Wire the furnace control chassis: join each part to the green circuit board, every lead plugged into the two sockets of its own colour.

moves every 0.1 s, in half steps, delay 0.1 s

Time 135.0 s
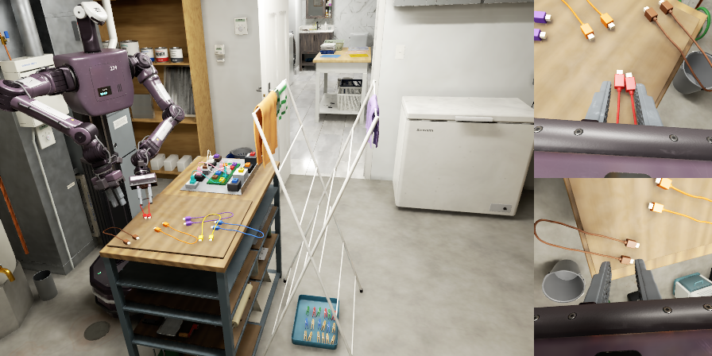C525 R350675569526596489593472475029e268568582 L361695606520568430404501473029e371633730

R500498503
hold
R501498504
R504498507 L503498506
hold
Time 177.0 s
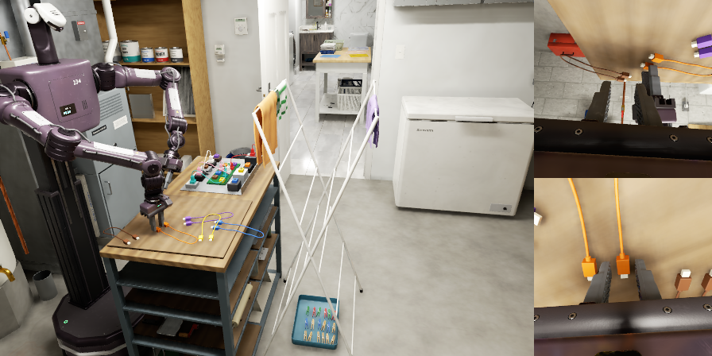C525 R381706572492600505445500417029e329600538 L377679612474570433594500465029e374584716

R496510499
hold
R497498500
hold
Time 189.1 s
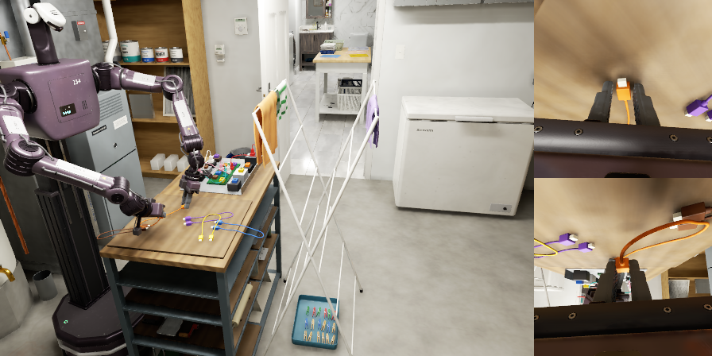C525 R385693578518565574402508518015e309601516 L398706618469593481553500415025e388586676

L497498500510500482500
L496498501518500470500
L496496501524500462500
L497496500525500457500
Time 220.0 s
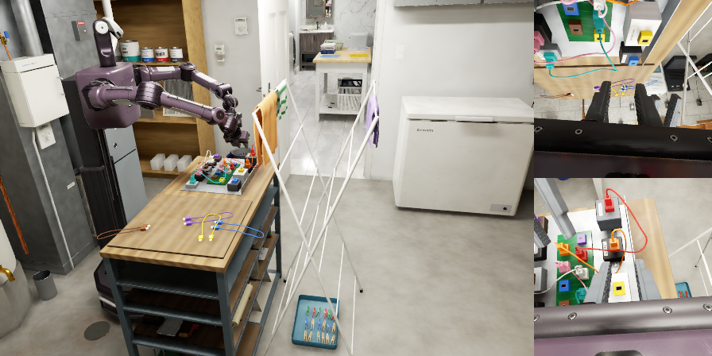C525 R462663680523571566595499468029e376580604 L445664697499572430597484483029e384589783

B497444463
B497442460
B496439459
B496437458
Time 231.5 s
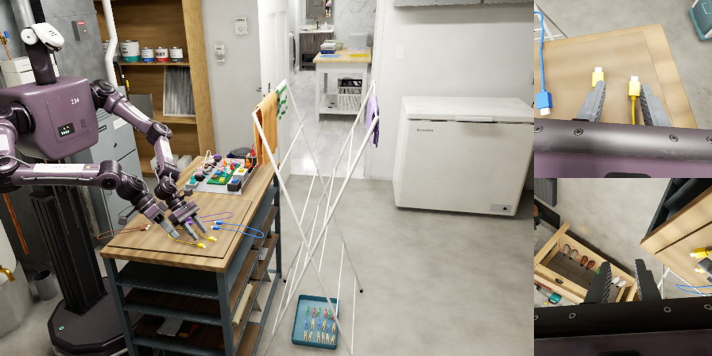C525 R418673509562577483469543585029e303606498 L429697549559573466450500414042e373632649

L503486551494500492500
L502496527496500496500
hold
hold
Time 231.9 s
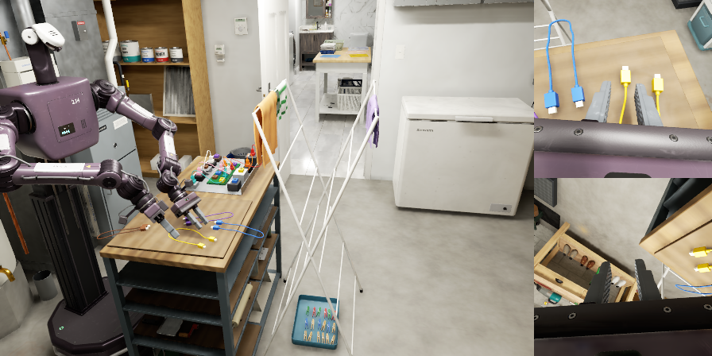C525 R418673510562577483469543585029e303606498 L430695558563568463449500414029e375631663

hold
hold
hold
hold
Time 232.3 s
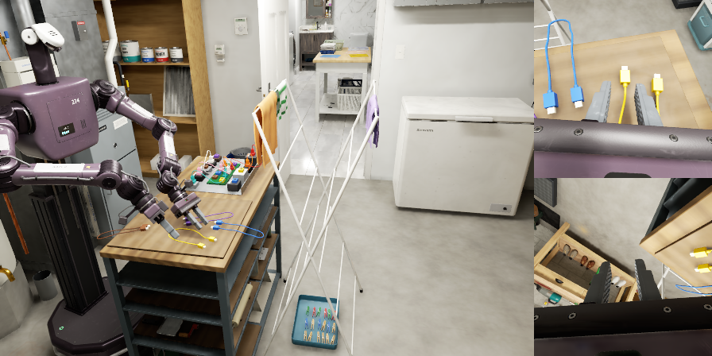C525 R418673510562577483469543585029e303606498 L430695558563568463450500414029e375631663

hold
L500498503
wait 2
L499498501
hold
L500500500500498500500
L510512490501492499500
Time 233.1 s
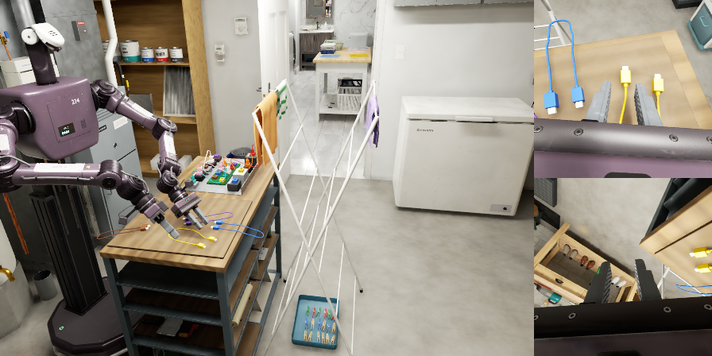C525 R418673510562577483469543585029e303606498 L431695558563568463450500413029e375631663

L520526480501488499500
L522534477500490500500
L524536481499492499500
L517530489
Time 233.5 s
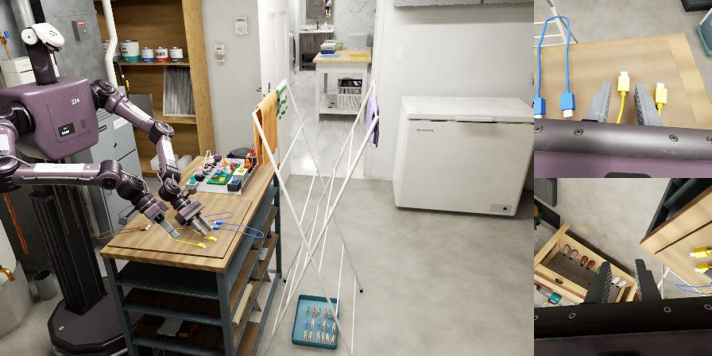C525 R418673509562577483469543585029e303606498 L435701554566568468456500410029e373633655

L511520494500498500471
L506510500
hold
hold
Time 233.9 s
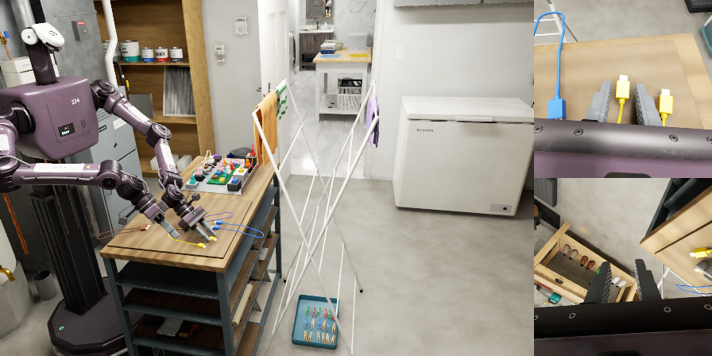C525 R418673510562577483469543585029e303606498 L438705553566568469458501409016e372633648

hold
hold
L497496503
R499500507501504499500 L497480506497500500500
R500502517504508496500 L497464511492502503500
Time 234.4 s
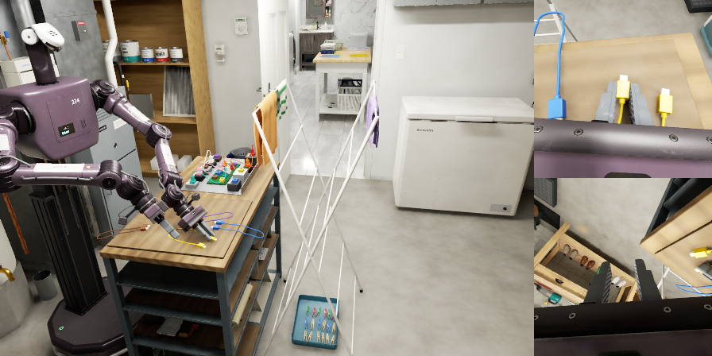C525 R418673509562577483469543585029e303606498 L438705553566568469458500409015e372633649

R502508541510522493500e517514514 L496456527483502509500e515494556
R505516561517536489500 L493456544473504513500e512496579
R506520571520542486500 L492464551468504516500e504500588
R506520571520542486500 L492474551468504516500
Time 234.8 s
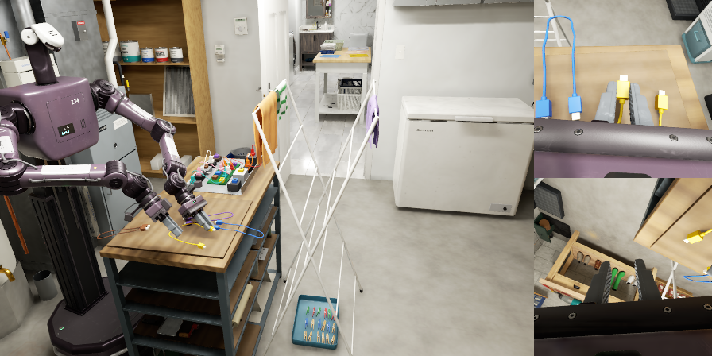C525 R419676519563575478490536593029e306609500 L436696559561567458456484411015e374632662

R505522569521542484500 L492484548469504517500
R506524565520542483500 L492488545469506517500
R505528564520540483500 L491492547469506517500
R506532565521540481500 L491492547470504516500
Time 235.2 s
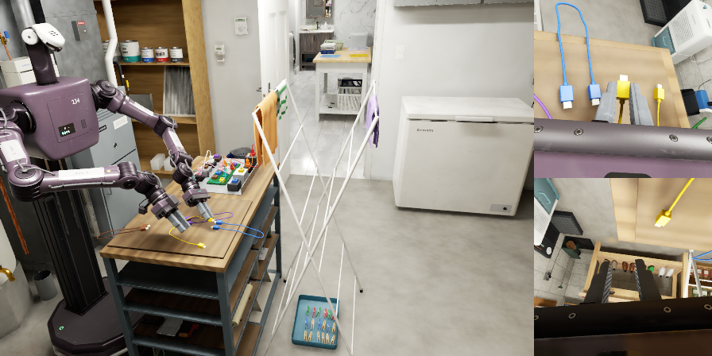C525 R421682534563571469524520595029e311619508 L435693569551562440457458420015e372633680

R506540559520538480500 L491494544472504514500
R505544552517532483500e525524546 L492496537475504514500
R502542533511520489500 L495498526485504510500
R502534516506510494500 L497498511493502504500
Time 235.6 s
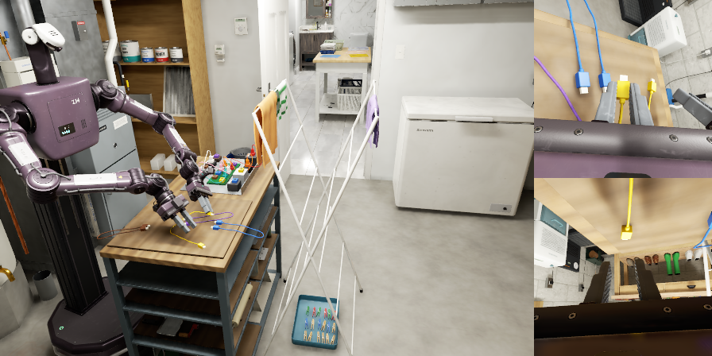C525 R422691546563568463549502587029e315627519 L433692579543553427461438432015e367632692

R499520504503504497500
hold
L496498499500500500500
hold
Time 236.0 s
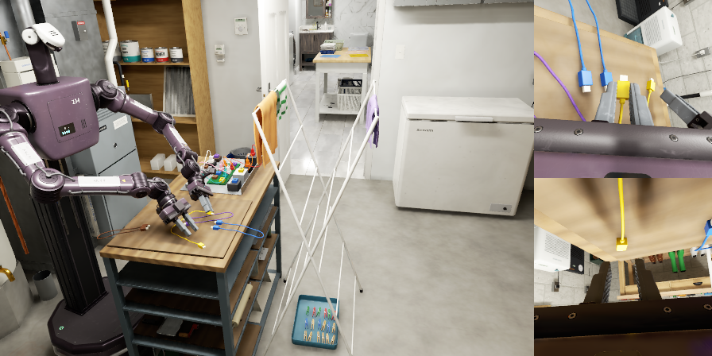C525 R422695547563568462552500585029e316629522 L433692579542553426461437433015e366632693

R497498500
hold
R497500497
L497498497
hold
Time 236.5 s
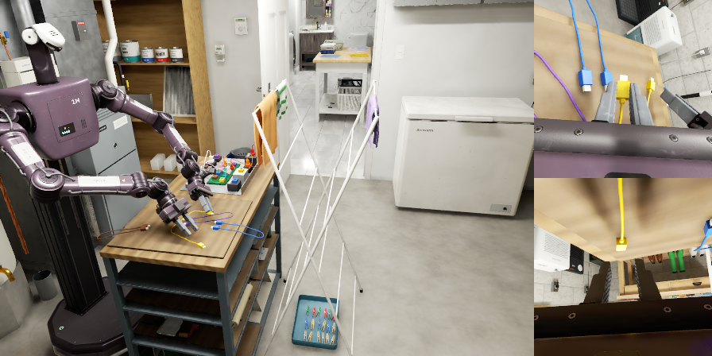C525 R422695547563568462552500585029e316629522 L433692580542553426461437433015e366632693

hold
hold
R508512491500512500500
R520528486500522500500
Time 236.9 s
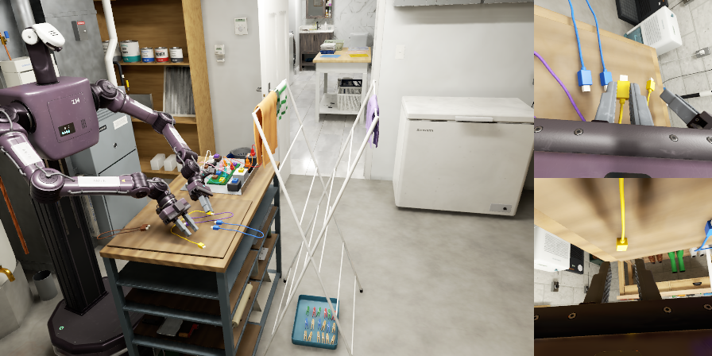C525 R423696546561568460555500583029e317629524 L433692579542553426461437433015e366632693

R522536486500520500500
R520536486500514500500
R513530487500508500500
R507520487500502500471
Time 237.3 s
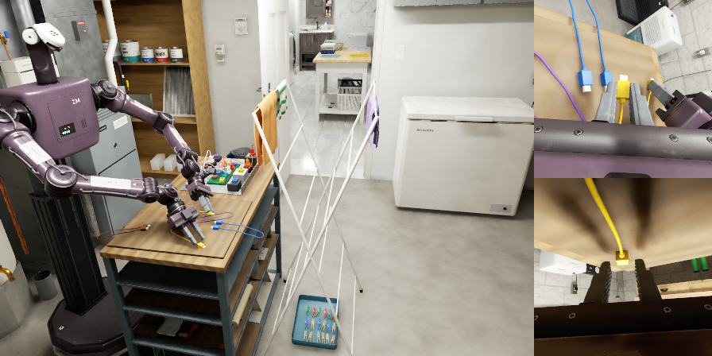C525 R428704544556568453564500576029e322631534 L433692579542553426461436433015e366632693

R501510493
hold
hold
L497498500
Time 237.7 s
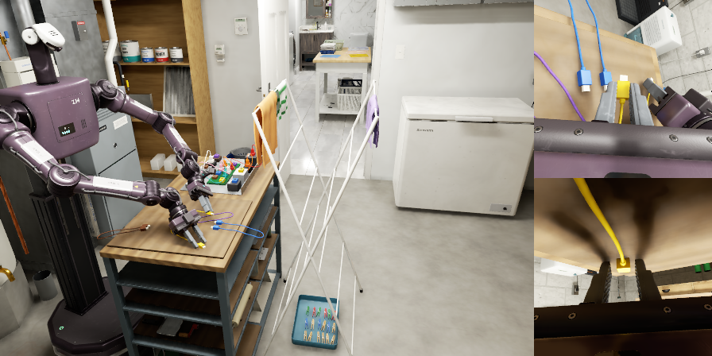C525 R429706543556568453564500577028e322631535 L433692579542553426461437433015e366632693

hold
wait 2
R497496500 L497496500
R497482500509498503500 L497484500501504504500
R496462499518494507500 L499470501504508510500
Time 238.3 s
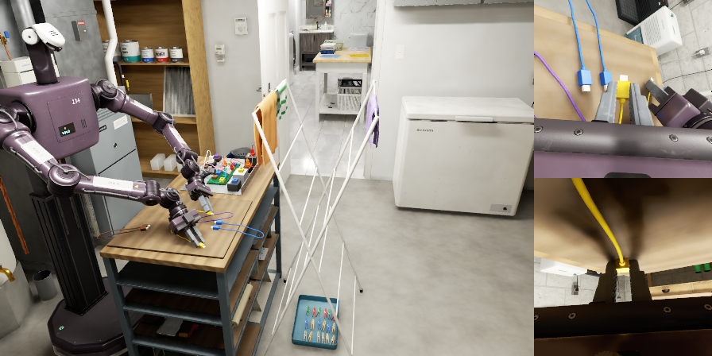C525 R429705543556568453564500577015e322631535 L433692579542553426461437433015e366632693

R494444497528484511500e483492458 L497458503511514511500
R493434499534474517500e484488459 L497452506517522508500
R492432500533462518500e491482466 L500452511520532503500
R490438504528452517500 L502456516521540496500
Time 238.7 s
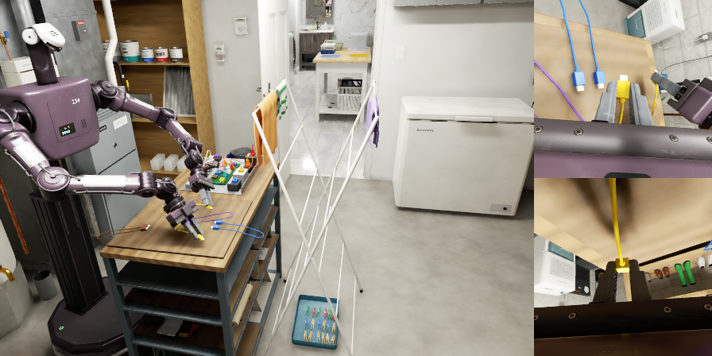C525 R428695543554580473555490583015e319630526 L433684580530561426458439433015e371626693

R489446509523446511500 L502464516520544488500
R487454510516442507500 L500470514517546483500
R487462510508440500500 L499474513514550477500e529458473
R489466511504440496500 L500478511512550476500
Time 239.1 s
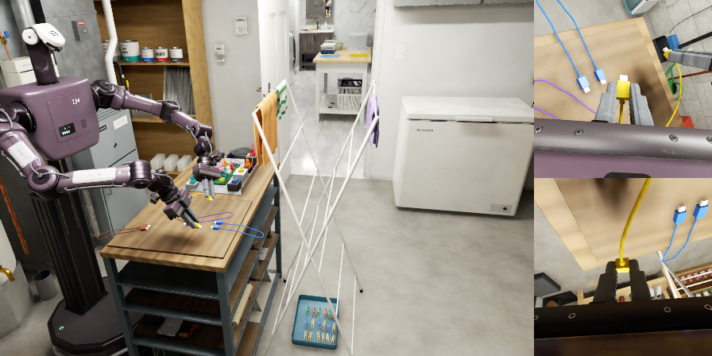C525 R427683544549587508521479596015e318624520 L434676584511570429434452442015e378617690

R486472511501440493500 L500482511508550474500
R487476513500442489500 L499484510505552472500
R487478513497442483500 L500486508504552470500
R487480513494444480500 L500486506501550470500
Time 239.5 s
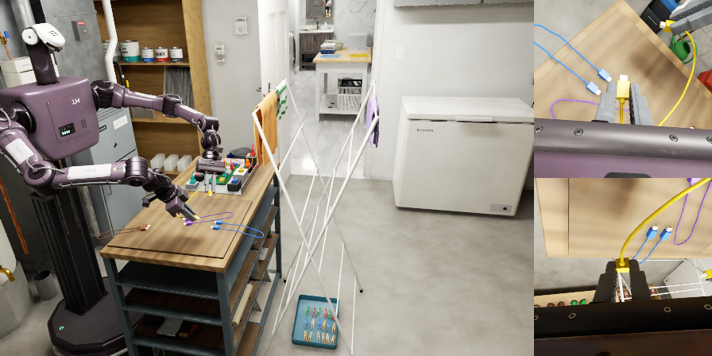C525 R424676547545583533470479593015e319619516 L434672586497574433407474476015e383607685

R487482513491446477500 L499488507498550470500
R489484514490446476500 L499490507498550470500
R489486517490446476500 L499492504497550469500
R490486516490448473500 L499492504495550468500
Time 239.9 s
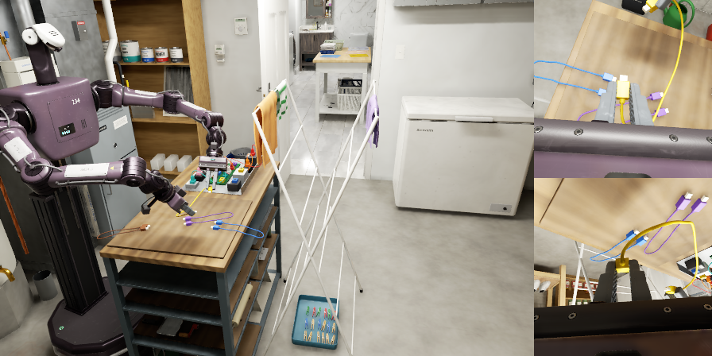C525 R423673550542578547432493573015e319616515 L435670588489575435401496513015e385602680

R487488516487448470500 L499492504493550468500
R487488516486450469500 L497492503493548468500
R489488517487452468500 L497492503491548469500
R489490517487452468500 L499494501490548468500
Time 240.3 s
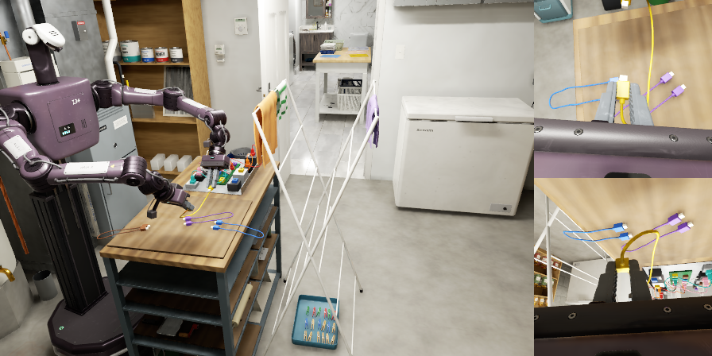C525 R421671554539574555410516541015e319614513 L435669589483576437415521548015e387598677

R489490517486452466500 L499494501490548468500e508474472
R489492517484454465500 L499494501488548466500
R489492517484454465500 L499494501487546468500
R489492517484454465500 L497496500487546468500
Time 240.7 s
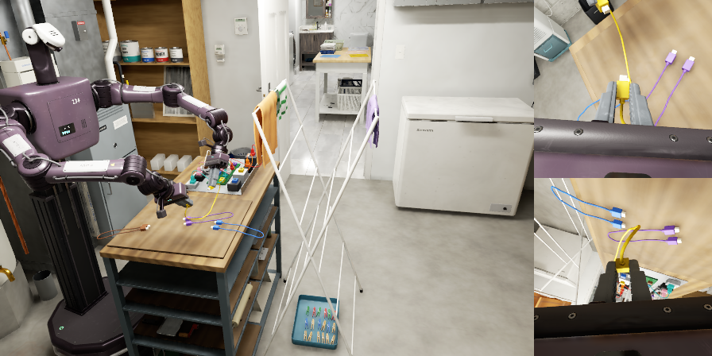C525 R419669557537571561409540509015e319612512 L436668589479575438441541569015e388594675

R489492517483456463500 L497494500487546468500
R490494518483456463500 L497494500486546466500
R490494518483456463500e508480500 L496496499486546466500
R490492518483456463500 L497496497484544468500
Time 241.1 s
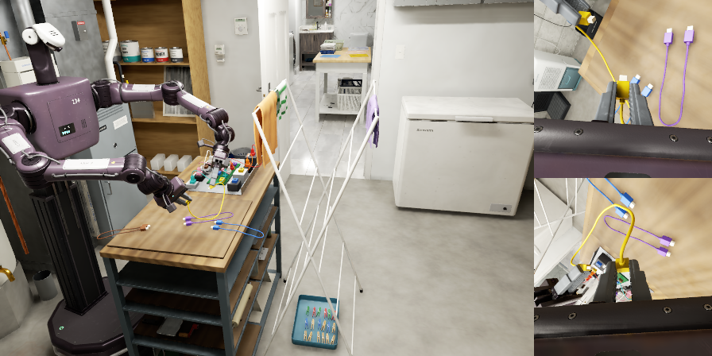C525 R418668562534568565429564470015e319608511 L436667589476575438486560578015e388590672

R489494517481458462500 L499496499484544468500
R490494518483458461500 L499496499483544466500
R490494518481458462500 L497496497483544466500
R490494518481458462500 L496494496484544465500
